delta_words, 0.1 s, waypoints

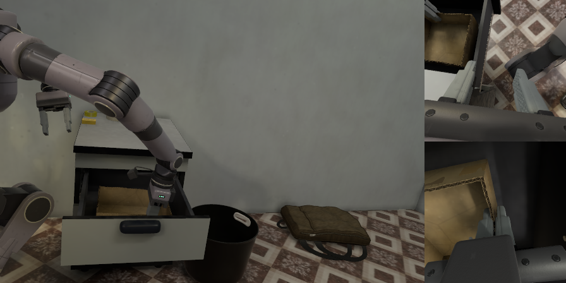R -108 531 909, -17 98 -3, 26 1 -96, 7. L -444 326 1029, 34 80 -49, -93 23 -27, 57. Camera 919, 4 27 96, 99 -15 0

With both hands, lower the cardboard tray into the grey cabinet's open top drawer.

R left 2 down 3 near 1 tipright 1 close 3 L right 0 tipaway 0
